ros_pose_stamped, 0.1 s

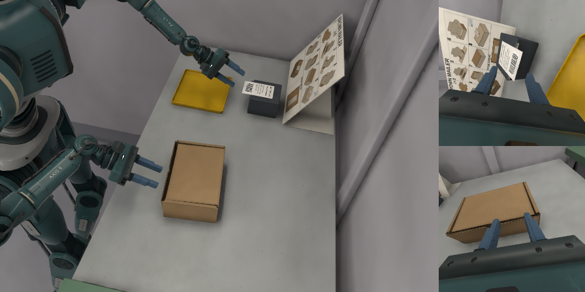R 382 -82 106, 92 -1 -39, -2 -100 0, 48. L 585 424 107, 88 -11 -47, -47 5 -88, 57. Base. Camera 552 -803 1016, 0 69 -72, 99 9 8
right_pose: {position: {x: 0.3817, y: -0.0819, z: 0.1058}, orientation: {x: 0.834, y: -0.008, z: 0.552, w: 0.003}}
right_gripper: {position: 0.0476}
left_pose: {position: {x: 0.5846, y: 0.4244, z: 0.1070}, orientation: {x: -0.569, y: 0.641, z: -0.388, w: 0.339}}
left_gripper: {position: 0.0565}
base: {forward: 0.0000, left: 0.0000, turn_left: 0.000}

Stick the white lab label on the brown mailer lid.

right_pose: {position: {x: 0.3819, y: -0.0819, z: 0.1058}, orientation: {x: 0.834, y: -0.008, z: 0.552, w: 0.003}}
left_pose: {position: {x: 0.6026, y: 0.4219, z: 0.0945}, orientation: {x: -0.572, y: 0.638, z: -0.386, w: 0.341}}
left_gripper: {position: 0.0504}
base: {forward: 0.0001, left: 0.0000, turn_left: 0.000}
